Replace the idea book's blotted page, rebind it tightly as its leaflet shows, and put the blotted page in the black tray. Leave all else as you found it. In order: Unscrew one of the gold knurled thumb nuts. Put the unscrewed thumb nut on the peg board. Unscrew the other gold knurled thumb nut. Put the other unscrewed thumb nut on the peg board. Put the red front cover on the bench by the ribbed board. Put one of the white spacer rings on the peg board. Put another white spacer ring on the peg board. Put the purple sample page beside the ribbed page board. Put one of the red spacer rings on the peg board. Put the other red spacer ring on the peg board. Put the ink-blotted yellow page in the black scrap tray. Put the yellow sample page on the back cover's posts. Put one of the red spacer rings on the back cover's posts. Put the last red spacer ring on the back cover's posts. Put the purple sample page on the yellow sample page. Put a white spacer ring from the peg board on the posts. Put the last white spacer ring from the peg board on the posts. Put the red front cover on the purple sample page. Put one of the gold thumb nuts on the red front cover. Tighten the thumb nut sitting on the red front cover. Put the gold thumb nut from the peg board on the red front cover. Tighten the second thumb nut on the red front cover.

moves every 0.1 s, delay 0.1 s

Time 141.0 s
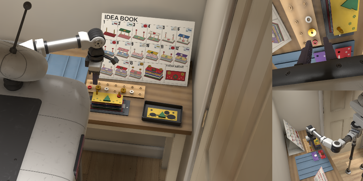C544 R474845616500600500491500400028e391794582

R492521506
hold
R500502500
hold
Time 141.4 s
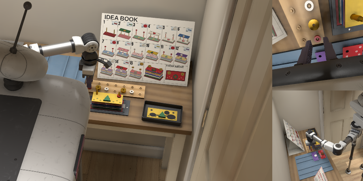C544 R469854619500600500491500400028e388798581

hold
R500507500
R500513500e499510500
R500514500
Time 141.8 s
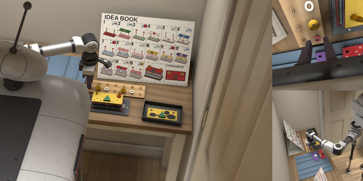C544 R470854619500600500491500400028e388799581

R501509500
R501505500
R500502500
hold
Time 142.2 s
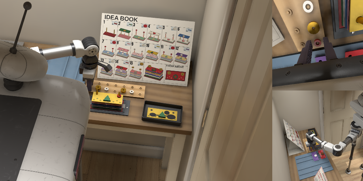C544 R470858619500600500491500400028e388802581

R500500500500500500483
R500500500
hold
hold
hold
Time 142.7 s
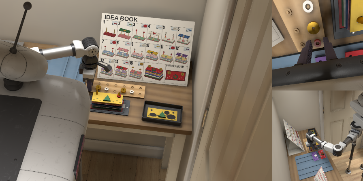C544 R470859619500600500491500400024e388802581

hold
hold
R500500500500500500493
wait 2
R500492500
R500483499
R502475496
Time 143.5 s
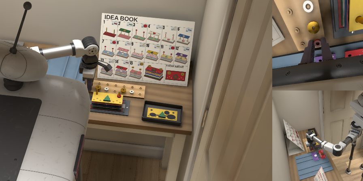C544 R470857619500600500491500400017e388801581

R504471491
R509468483
R512468474
R515473468
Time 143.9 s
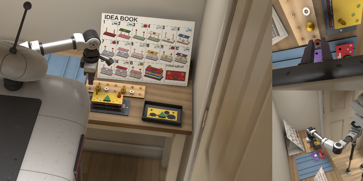C544 R472845614500600500491500400017e388795581

R515479466
R514487471
R510495478
R505504488
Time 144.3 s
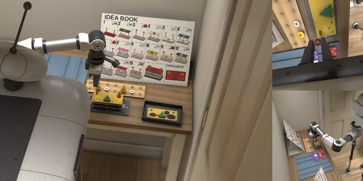C544 R478837602500600500491500400017e391790581

R502510496
R500512500
R500511501
R500510500
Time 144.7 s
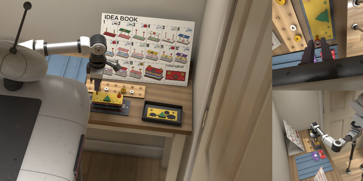C544 R479841600500600500491500400017e391791582

R500508500
R500504500
hold
hold
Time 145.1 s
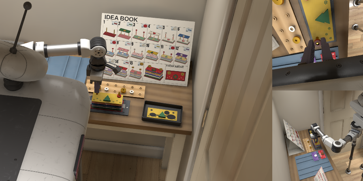C544 R479843600500600500491500400017e391792582

hold
R500500501
R500502501
R500504501
R500505500
R500505500
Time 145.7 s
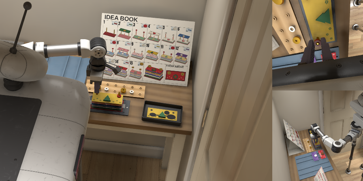C544 R479844600500600500491500400017e391793582

R500506500
R500506500
R500505500
R500505500
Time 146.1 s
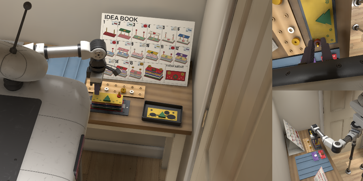C544 R479847600500600500491500400017e391794582

R500505500
R500506500
R500504500
R500502500
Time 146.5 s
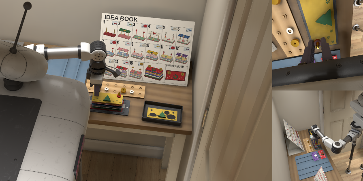C544 R479849600500600500491500400017e391795582

hold
hold
R500500500500499500511
hold
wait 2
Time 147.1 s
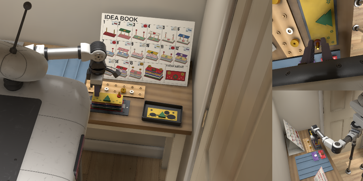C544 R479849600500600500492500400024e391795582

hold
hold
R500492500e500500500
R500477500
R493472504500500500540
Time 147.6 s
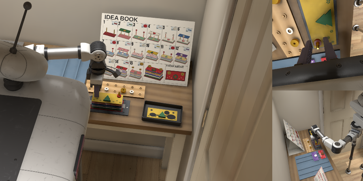C544 R479848600500600500491500400028e391795582

R480482510500501500540
R467497517500501500540
R459504522500500500540
R456507524500500500500
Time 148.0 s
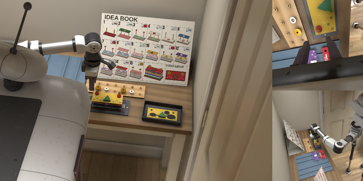C544 R472841604500600500491500400048e385792579

R454510524
R455514523
R457517523
R465519519
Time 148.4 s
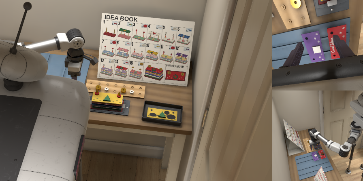C544 R453845613500600500491500400073e373796572

R476520513
R487516506
R495508503
hold
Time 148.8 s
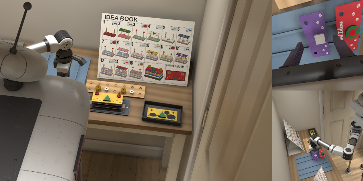C544 R443852619500600500491500400073e368800568

hold
R500500500500501500500
hold
hold
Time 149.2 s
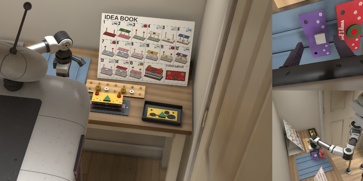C544 R442853619500600500490500401073e368800568

hold
R500508500
R500516501
R500518501
R500513500
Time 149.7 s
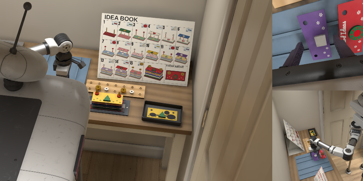C544 R442857619500600500490500401073e368801568

R500506500
R500502500
hold
R500500500500500500477
hold
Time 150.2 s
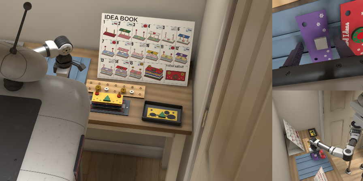C544 R442859619500600500490500401073e368803568

hold
hold
hold
hold
hold
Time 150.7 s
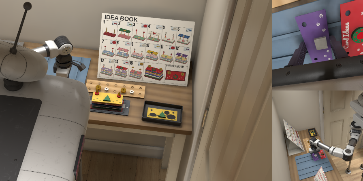C544 R442859619500600500490500401057e368803568

hold
hold
R500500500500500500490
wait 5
R500497500
R501491499e501500501
R506478497
R513467493
R525463487
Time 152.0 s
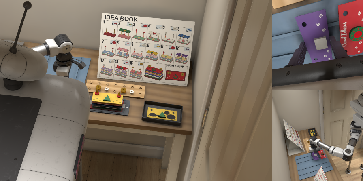C544 R443855619501600500490500401057e368802568

R536467481
R545474477
R548481475500499500500
R550487474
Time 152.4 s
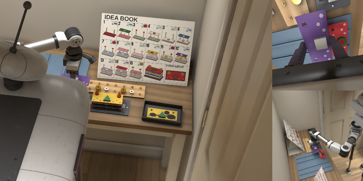C544 R456842612500600500490500401057e375794574

R551491473
R551494473
R549497474
R541501479
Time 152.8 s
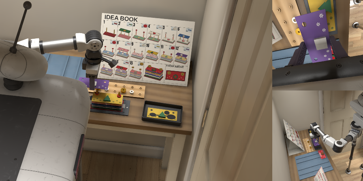C544 R477837601500600500491500400057e390790581

R530504485
R516508492
R506511497500499500500
R501512499
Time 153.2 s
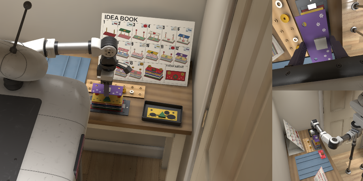C544 R490839595500600500491500400057e401789585

R500511500
R500509500
R499507500
R499504500
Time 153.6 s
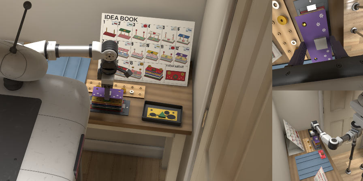C544 R490843595500600500491500400057e401791586

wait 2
R500500500
R500501501500501500500
hold
R501503501500501500500
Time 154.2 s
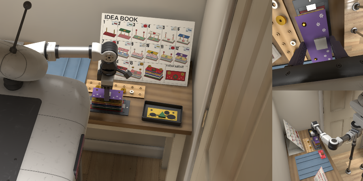C544 R490845595500600500491500400057e401792586

R501504500
R500506500
R500500500
hold
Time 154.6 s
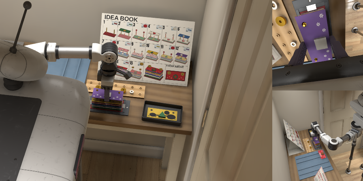C544 R490846595500600500490500400057e401792586

hold
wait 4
R500499500
hold
R500499500
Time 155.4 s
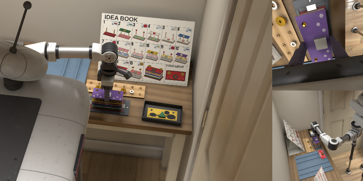C544 R490845595500600500490500400057e401792586

hold
R500501500
R500503500
R500505500
R500506500
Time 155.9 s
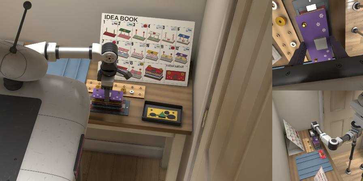C544 R490846595500600500490500400057e401792586

R500506500
R500505500
R500503500
hold
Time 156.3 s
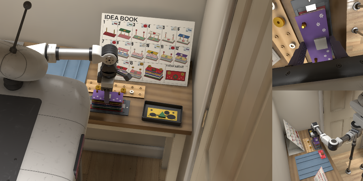C544 R490848595500600500490500400057e401793586

hold
hold
hold
R500500500500500500513
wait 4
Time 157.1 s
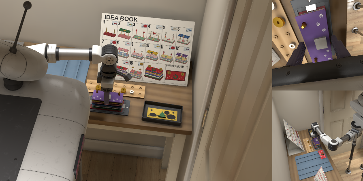C544 R490848595500600500490500400070e401793586

hold
R500496500
R500483500
R503473502500500500460
R512474508500500500460
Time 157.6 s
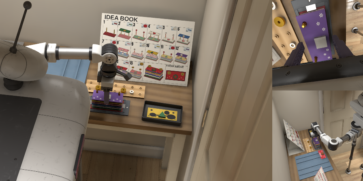C544 R490846595500600500490500400070e401792586

R523483516500500500460
R533491524
R539497528
R540506528500500500474
